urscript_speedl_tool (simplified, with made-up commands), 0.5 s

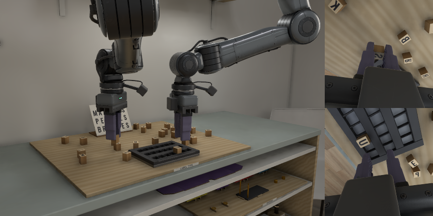R 61 228 839, 0 100 0, -38 0 93, 29. L -141 222 817, 0 100 0, 31 0 95, 19. Base. Camera 296, 0 17 98, 100 0 0

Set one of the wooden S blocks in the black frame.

right: speedl(in_tool([-0.114, 0.160, -0.002, 0.00, -0.01, 2.02]), a=5)
right: rq_move(177)
left: speedl(in_tool([-0.091, -0.032, -0.005, 0.01, -0.01, -1.08]), a=5)
left: rq_move(230)
set_base([0.000, 0.000, 0.000])
